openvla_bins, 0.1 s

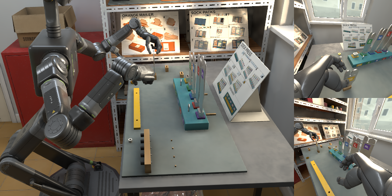R -28 -74 1260, -13 45 88, 83 -43 35, 28, tips 15 25 125, 23 69 126, 6 68 126, -10 40 66, -22 39 59. L 41 -285 1813, 6 98 -20, -100 6 1, 29, tips 15 -25 124, 24 -68 125, 6 -69 126, -10 -40 66, -21 -39 59. Base. Camera 807, -4 -87 -48

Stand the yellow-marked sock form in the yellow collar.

128 128 128 128 128 128 74 128 128 128 128 128 128 128 128 128 128 128 128 128 128 128 128 136 127 128 128 128 77 128 128 128 128 128 128 128 128 128 128 128 128 128 128 128 128 128 128
